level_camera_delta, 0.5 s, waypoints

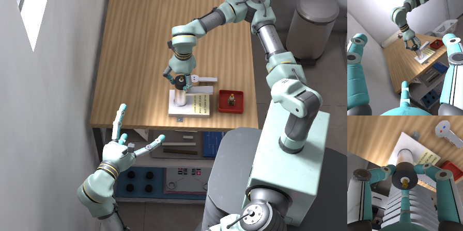R 48 1390 1124, -1 100 1, 100 1 -2, 39, tips 0 -28 145, 23 13 145, -24 15 145. L -94 1199 792, 41 7 91, 91 2 -42, 142, tips 0 82 147, 71 -41 147, -71 -41 147. Base. Camera 1535, 1 82 57, 100 -1 0

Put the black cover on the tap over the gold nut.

R502516499499500498486t500509497i487492495m513493496 L499501501500500500500 B501500500
